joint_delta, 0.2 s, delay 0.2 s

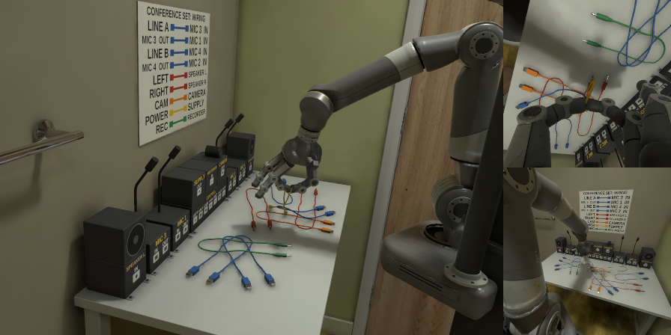R joints -37 -1 -1 123 -20 53 -38, 436 243 140, 22 6 -97, 42 89 15, 0, tips 0 -11 156, 30 95 176, 0 6 159, -30 95 176. Torso joints 562. Camera -395 1060 574, 74 -60 -30, -61 -79 7

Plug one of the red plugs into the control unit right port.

R487435502478514603315501t500512493m500479487r500500500
